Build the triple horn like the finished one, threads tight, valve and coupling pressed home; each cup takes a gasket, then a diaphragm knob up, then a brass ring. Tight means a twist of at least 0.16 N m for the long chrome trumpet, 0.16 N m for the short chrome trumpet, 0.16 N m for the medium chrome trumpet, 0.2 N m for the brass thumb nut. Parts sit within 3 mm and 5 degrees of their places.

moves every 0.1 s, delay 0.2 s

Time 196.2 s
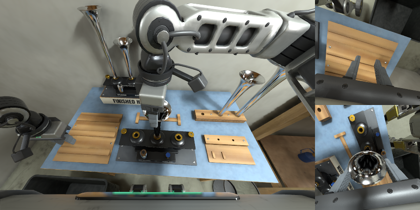C552 R497572298500600500484500401079e568526309 L407613288500600500400500497036e369536231 E500552

R500500499500559500500 Le501503499
R500500499500560500500
R500500499500560500500e500490498
R500500499500559500500
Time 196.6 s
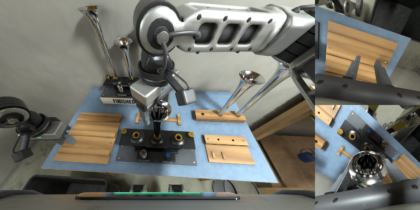C552 R497572298500600500427500432079e569523309 L407613288500600500400500497036e369536231 E500552

R500500499500559500500
R499500499500560500500
R499500499500560500500
R499500499500560500500e499487497
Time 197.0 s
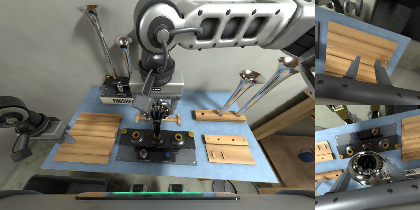C552 R498572298500600500401500511079e569519308 L407612288500600500400500497036e369536231 E500552

R499500499500559500500
R499500499500559500500
R499500499500560500500
R498500499500560500500
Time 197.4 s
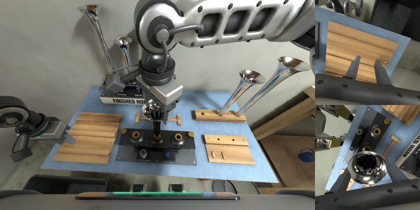C552 R498571298500600500445500583079e569515307 L407612288500600500400500497036e369536231 E500552

R498500499500559500500e497486496
R498500500500559500500
R498500500500560500500
R499501500500560500500
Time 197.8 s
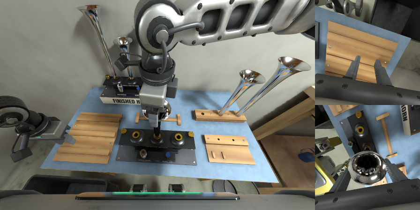C552 R498571298500600500528500596079e569510306 L407612288500600500400500497036e368536231 E500552

R499501500500560500500
R499501500500560500500
R499501501500559500500e496482493
R499501501500559500500
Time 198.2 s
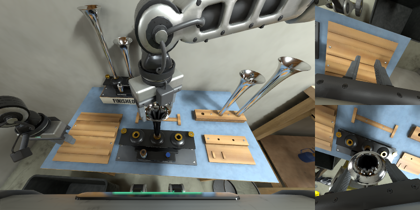C552 R498572298500600500592500540079e569505304 L407612289500600500400500497036e369536231 E500552

R499501501500560500500
R500501501500560500500
R500501501500560499500
R500501500500547499500
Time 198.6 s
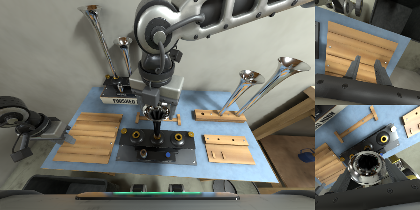C551 R498572298500600500590500456079e567498301 L407612289500600500400500497036e369536231 E500552

R500500500501523500500
R500500500500506500500
hold
hold
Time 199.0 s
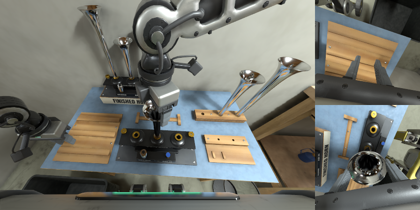C552 R498572298500600500546500411079e566493298 L407612288500600500400500497036e369536231 E500552

R500500500500500500513
hold
hold
hold
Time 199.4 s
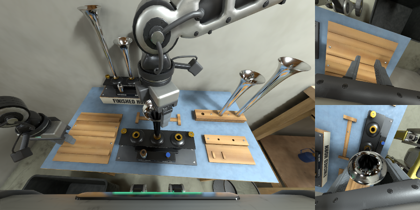C552 R497572298500600500545500411092e566493298 L407612288500600500400500497036e369536231 E500552

R500500500500488500500
R500500500500467500500
R500500500500452500500
R500500500500447500500
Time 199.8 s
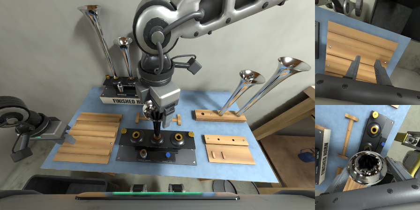C552 R497572298500600500556500417092e566494299 L407612288500600500400500497036e369536231 E500552

R500500500500446500500
R500500500500446500500
R500500500500446500500
R500500500500447500500e501510504
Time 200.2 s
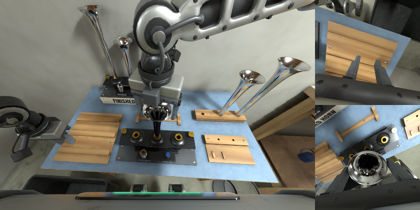C552 R497572298500600500598500480092e567500302 L407612288500600500400500497036e369536231 E500552

R500500500500447500500
R500500500500446500500
R500501500500446500500
R500500501500446500500
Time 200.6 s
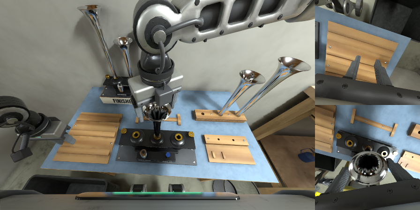C552 R497572298500600500584500555092e568505304 L407612288500600500400500497036e369536231 E500552

R500500500500446500500
R500500500500446500500
R500500500500447500500e500507502
R500500500500447500500
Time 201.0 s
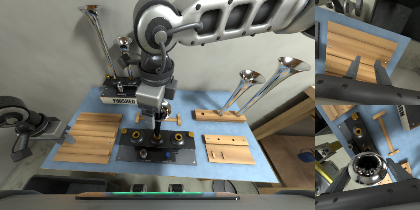C552 R497572298500600500520500598092e569511306 L407612288500600500400500497036e369536231 E500552

R500500500500458500500
R500500500499478500500
R500500500499494500497
R500500500500500500500
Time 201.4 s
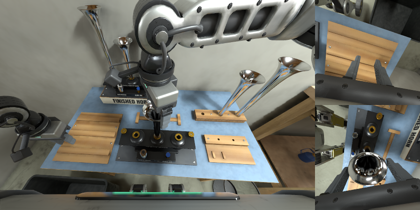C552 R497572298500600500456500590092e569514307 L407612288500600500400500497036e369536231 E500552

R500500500500501500497
hold
R500500500500500500497
hold
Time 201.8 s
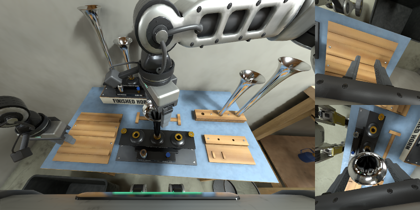C552 R497572298500600500454500589087e569515307 L407612288500600500400500497036e369536231 E500552

R500500500500500500497
hold
R500500500500500500497
hold
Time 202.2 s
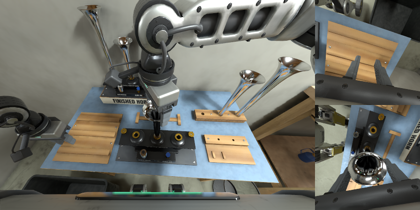C552 R497572298500600500454500589081e569515307 L407612288500600500400500497036e369536231 E500552

R499500500500500500497
hold
R500500500500513500500
R500500500500536500500
R500500500500553500500
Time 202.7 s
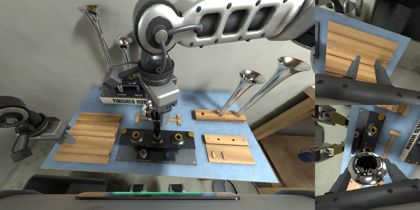C552 R497572298500600500456500590079e569515307 L407612288500600500400500497036e369536231 E500552

R500500500500559500500
R500501500500560500500e498484495
R500501499500560500500
R500501499500560499500
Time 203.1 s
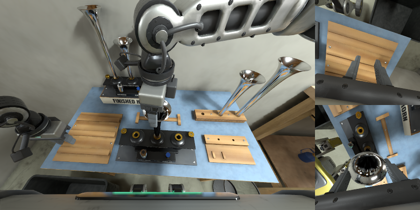C552 R497572298500600500529500596079e569512306 L407612288500600500400500497036e369536231 E500552

R500501499500560499500
R499501499500560500500
R499501499501560500500
R499501499500547500500
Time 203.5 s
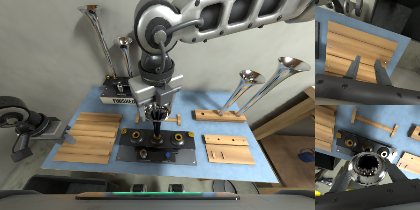C552 R497572298500600500592500539079e568505304 L407612288500600500400500497036e369536231 E500552

R499501499500524500500
R499500500500509500497
R499500500
hold
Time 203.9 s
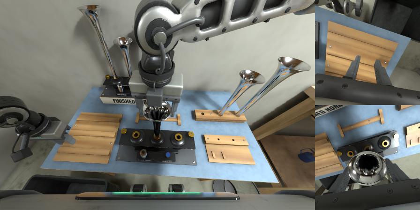C552 R498572298500600500599500489083e568502303 L407612288500600500400500497036e369536231 E500552

hold
hold
R499500500500502500513
hold
hold
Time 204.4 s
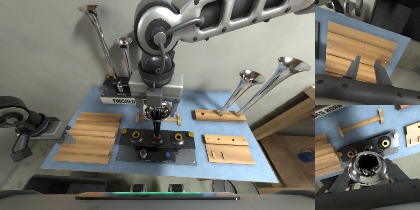C552 R498572298500600500599500488083e568501302 L407612288500600500400500497036e369536231 E500552

hold
R500494500
R500482500
R509474503500493500500
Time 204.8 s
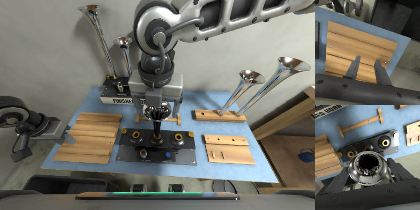C552 R497572298500600500599500486096e568501303 L407612288500600500400500497036e369536231 E500552

R525474510500481500500
R542480517500470500500
R553489521500462500500
R557494523500457499500
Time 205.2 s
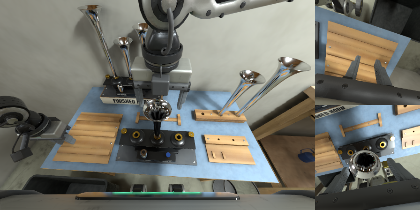C551 R502563300500600500600500498096e574500300 L407612289500600500400500497036e369536231 E500552

R558496523500455499500e548520479
R559496523500456499503e544519475
R559496524500456500500e539520474
R558496524500455500500e533518474
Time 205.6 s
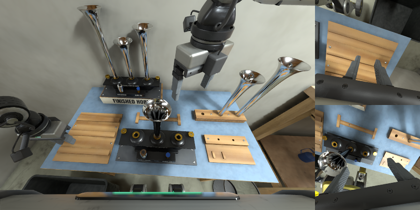C552 R525559309500600500584500555096e595508293 L407612288500600500400500497036e369536231 E500552

R558496524500455499500
R559495523500456499500
R559495524500456499500
R558495524500456499500
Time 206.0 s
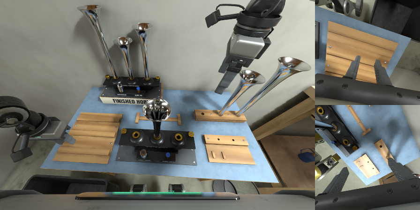C552 R550557319500600500534500594099e610515282 L407612288500600500400500497036e369536231 E500552

R556496523500456499500
R548496520500462500500
R537497516500471500500
R523498511501481499500
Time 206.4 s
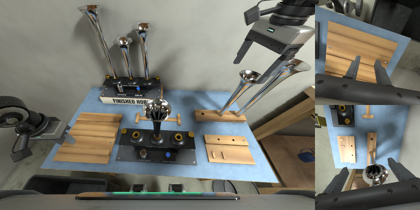C552 R575555329500600500472500596099e617520275 L407612288500600500400500497036e369536231 E500552

R510499505
hold
R499500500500500500500
hold
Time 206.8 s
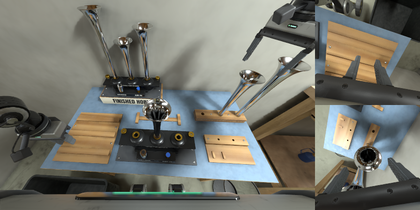C552 R586555334500600500445500584099e618522273 L407612288500600500400500497036e369536231 E500552

R499505501e500498499
R499514501
R499521500
R499525500
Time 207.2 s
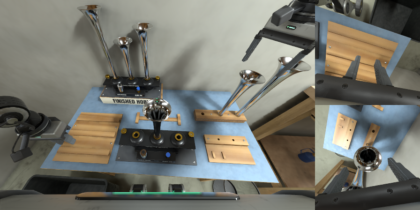C552 R585556334500600500445500584099e618521273 L407612288500600500400500497036e369536231 E500552

R500524500
R500521500
R500514500
R500507500
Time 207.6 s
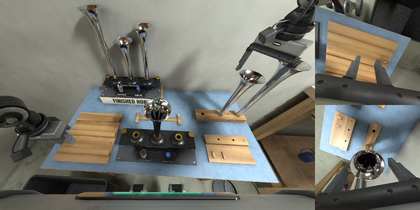C552 R585566334500600500445500584099e619524272 L407612288500600500400500497036e369536231 E500552

hold
R500500500
hold
R500499500500500500494
hold
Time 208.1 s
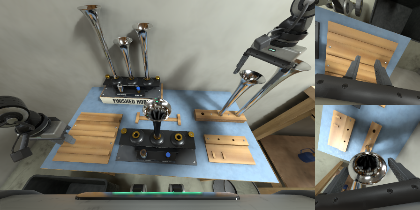C552 R585569334500600500445500584099e619525272 L407612288500600500400500497036e369536231 E500552

hold
R500500500500500500494
hold
R500500500500500500494
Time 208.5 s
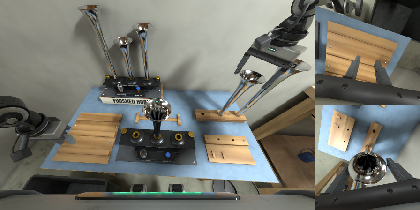C552 R585568334500600500445500584087e619525272 L407612288500600500400500497036e369536231 E500552

hold
R500500500500500500494
hold
hold
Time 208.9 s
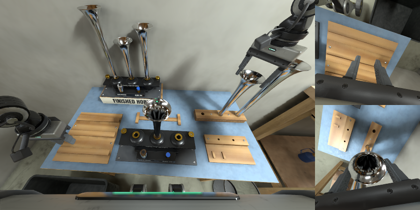C552 R585568334500600500445500584079e619525272 L407612288500600500400500497036e369536231 E500552

R500494500
R500482500500500500494
R491473496500492500500
R476470488500478500500
R463475480500464500500
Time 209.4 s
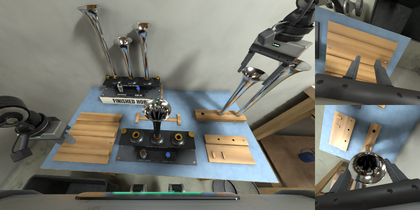C552 R585564334500600500444500583079e619524272 L407612288500600500400500497036e369536231 E500552

R455481475500456500500e494489507
R451487472500453500500e492490510
R450490472500453500500e490491513
R450492472499452500500e487492517
